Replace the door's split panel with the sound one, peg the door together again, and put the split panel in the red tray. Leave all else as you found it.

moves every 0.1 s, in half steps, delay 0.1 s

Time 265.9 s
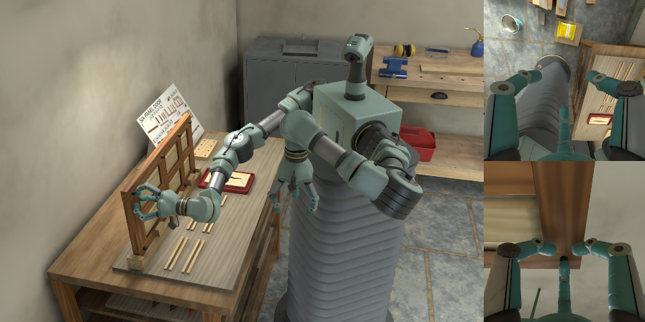C532 R410726554404500527476450416027t500478632i519510632m482511632e494706601 L532695503500600500406500467080t500548646i541476647m459476647e585657462

R547492512e484504527
R563486536e467514560
R570480566500500500500
R579474588
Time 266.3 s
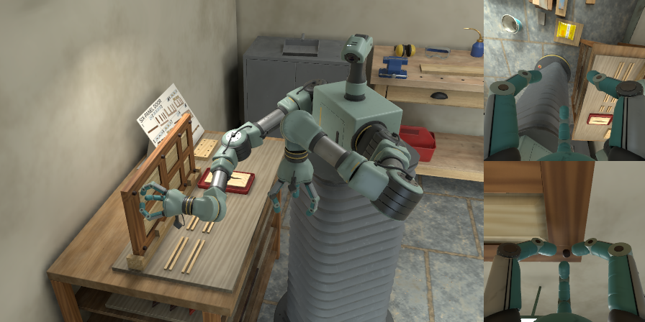C532 R418725556404501527477450416028t500478632i519510632m481511633e489708610 L532695503500600500406500467080t500548646i541476647m459476647e585657462

R582472598
R577472595
R568476581
R555480566500502503500
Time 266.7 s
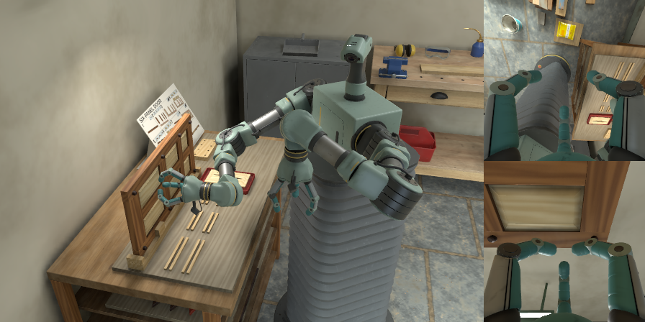C532 R431721571403501526477450416028t500478632i519510632m481511633e487719628 L532694503500600500406500467080t500548646i541476647m459476647e585657462

R542484551
R529488536e512534526
R515492524e509522513
R509496513
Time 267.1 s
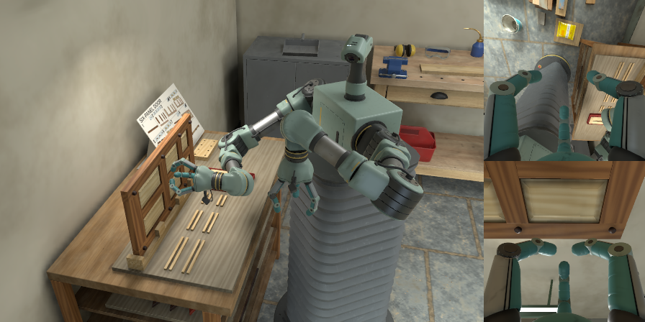C532 R438719579403500526477450416028t500478632i519510632m481511633e489726633 L532695503500600500406500467080t500548646i541476647m459476647e585657462

hold
hold
hold
hold
